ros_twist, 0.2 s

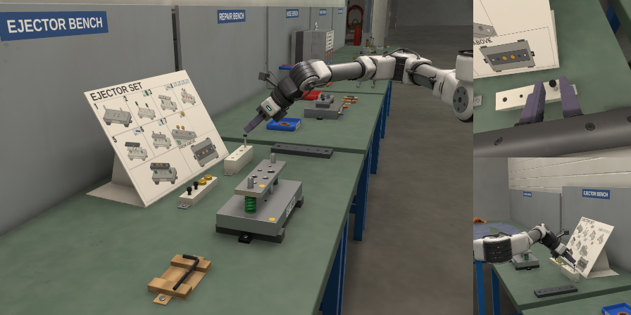R 828 83 105, 70 15 -70, 22 -98 0, 22. Base. Camera 158 1130 435, 54 -78 -32, -83 -56 -2

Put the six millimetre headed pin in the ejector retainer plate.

twist: {linear: {x: 0.049, y: 0.010, z: -0.047}, angular: {x: 0.00, y: 0.00, z: 0.00}}
gripper: {position: 0.022}
cmd_vel: {linear: {x: 0.000, y: 0.000}, angular: {z: 0.00}}
